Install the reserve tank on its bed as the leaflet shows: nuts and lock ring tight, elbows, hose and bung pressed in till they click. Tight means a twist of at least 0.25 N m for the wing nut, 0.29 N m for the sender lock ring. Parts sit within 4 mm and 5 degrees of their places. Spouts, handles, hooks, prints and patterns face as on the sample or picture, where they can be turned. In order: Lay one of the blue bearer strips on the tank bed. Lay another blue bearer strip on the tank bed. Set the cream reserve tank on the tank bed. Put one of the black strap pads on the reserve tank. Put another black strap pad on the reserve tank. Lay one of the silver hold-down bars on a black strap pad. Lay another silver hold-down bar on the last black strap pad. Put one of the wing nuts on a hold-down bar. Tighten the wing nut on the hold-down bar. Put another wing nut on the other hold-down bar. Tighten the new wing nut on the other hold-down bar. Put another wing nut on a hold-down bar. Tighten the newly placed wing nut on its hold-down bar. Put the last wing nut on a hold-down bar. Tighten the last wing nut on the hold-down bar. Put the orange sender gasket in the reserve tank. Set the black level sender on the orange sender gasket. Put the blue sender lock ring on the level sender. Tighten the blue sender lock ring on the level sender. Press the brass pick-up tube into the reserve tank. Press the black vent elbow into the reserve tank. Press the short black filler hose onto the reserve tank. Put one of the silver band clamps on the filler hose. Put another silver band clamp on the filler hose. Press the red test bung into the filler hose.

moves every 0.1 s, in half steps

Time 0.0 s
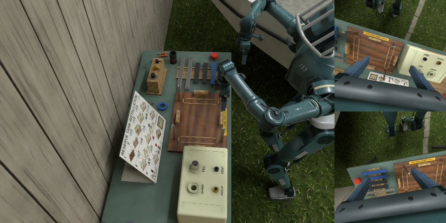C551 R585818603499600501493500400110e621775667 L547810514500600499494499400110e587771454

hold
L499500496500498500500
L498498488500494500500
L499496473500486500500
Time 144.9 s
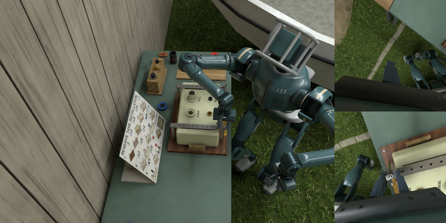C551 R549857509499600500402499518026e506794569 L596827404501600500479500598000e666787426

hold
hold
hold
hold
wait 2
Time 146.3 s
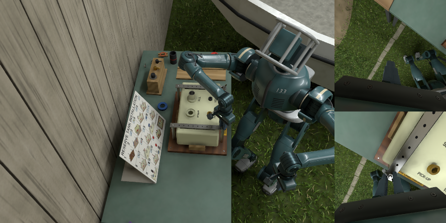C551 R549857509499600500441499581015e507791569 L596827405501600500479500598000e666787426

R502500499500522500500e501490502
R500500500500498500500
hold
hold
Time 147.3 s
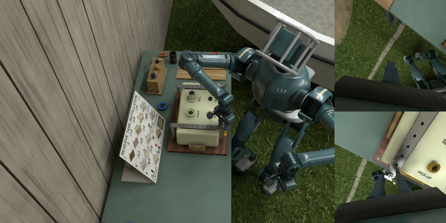C551 R549857509499600500443499582034e507790569 L596827404501600500479500598000e666787426

hold
R500492500
R500478500
R498462504500502500500
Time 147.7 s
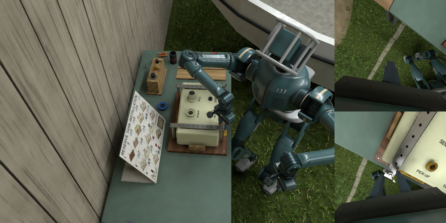C551 R549854509499600500443499582034e507789570 L596827404501600500479500598000e666787426

R495448509500504500524
R488444523500512500500
R480450542502518499500
R469468561503526497500
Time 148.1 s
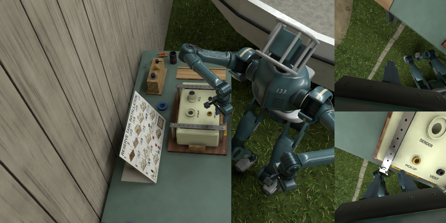C551 R546843516499600500451499587058e507786578 L596827404501600500479500598000e666787426

R461486573502534496500
R455496578502538496500
R452498577502538496500
R451498573500538497500
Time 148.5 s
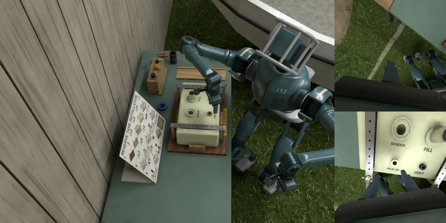C551 R536842532503600500477500597058e507790599 L596827404501600500479500598000e666787426

R450500569502538499500
R447500566503538497500
R445498562502538496500
R443498556500538497500
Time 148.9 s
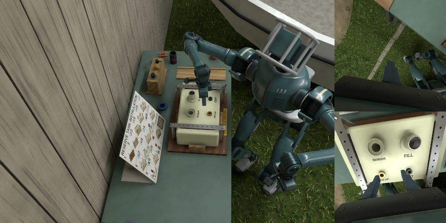C551 R525841546506600500506500600058e512799618 L596827404501600500479500598000e666787426

R442498555500538497500
R441498551500538497500
R438498547500538497500
R436500544500538497500
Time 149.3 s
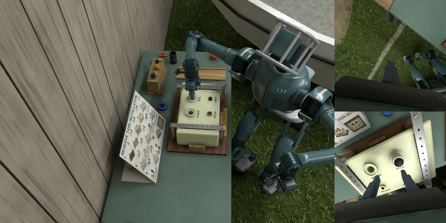C551 R512841557508600497534500594058e518806629 L596827405501600500479500598000e666787426

R435500540500538497500
R432500537499538498500
R430498534499538498500
R429498529499536498500
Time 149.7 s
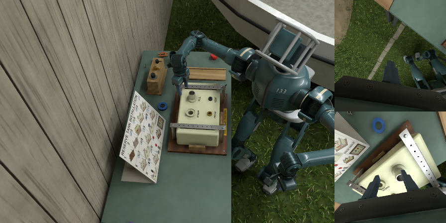C551 R497841565509599493559500581058e522809634 L596827405501600500479500598000e666787426

R426498526497538497500
R425498522497538497500
R424498520499538498500
R420498516497538500500
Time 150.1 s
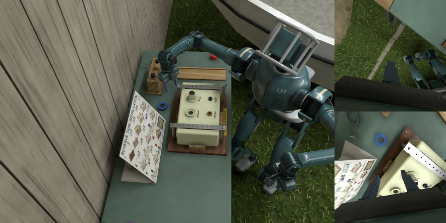C551 R481840570509599489579499561058e521808632 L596827404501600500479500598000e666787426

R420500513497538500500
R418500510497538500500e483478473
R414498505497538500500
R412496502497538500500
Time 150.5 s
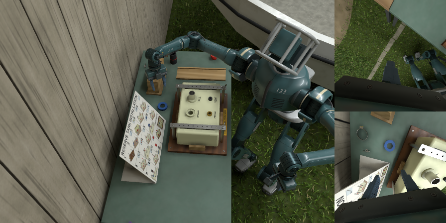C551 R463840572507598484593499536058e517804627 L596827404501600500479500598000e666787426

R410500500497538500500
R413506498498536501500
R421518494498532501500
R434540492498526501500
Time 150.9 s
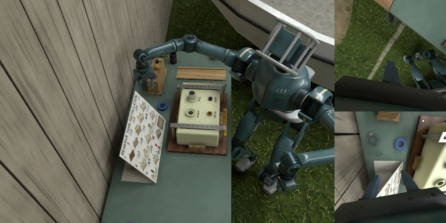C551 R447842571504598481599499514058e511801616 L596827404501600500479500598000e666787426

R448562493498520501500
R462584495498514501500
R473598496498510501500
R481606495498508501500
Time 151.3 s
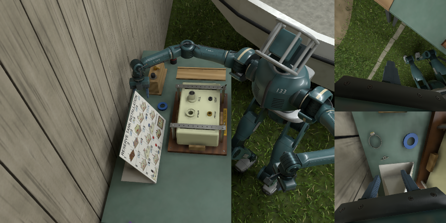C551 R438861570501598480600499502058e507805609 L596827405501600500479500598000e666787426

R482606497498508501500
R483598498498508501500
R485586497498508501500
R489564499
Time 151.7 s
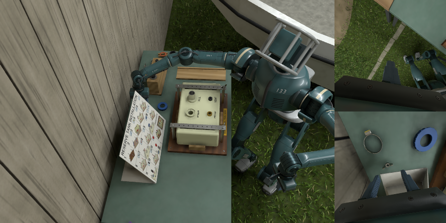C551 R435879569500598479600499497058e505813603 L596827405501600500479500598000e666787426

R492542499
R496522498
hold
R500500500
hold
